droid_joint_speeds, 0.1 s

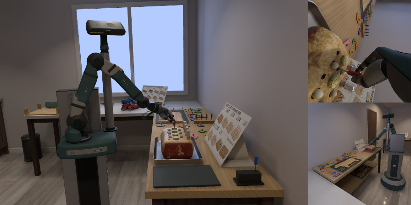R joints -98 15 125 -21 -65, -1 569 178, 45 64 -62, -82 58 0, 2, tips 15 35 124, 16 58 125, 7 45 63. Torso joints 605. Base. Camera 1293 188 559, -96 19 -19, 20 98 -3

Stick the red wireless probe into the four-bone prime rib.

[0.00, 0.05, 0.03, -0.09, 0.00, 1.00, 0.001, -0.011, 0.001, 0.000, 0.000, 0.000, 0.000, 0.000, 0.000, 0.000, 0.000, 0.000, 0.00]
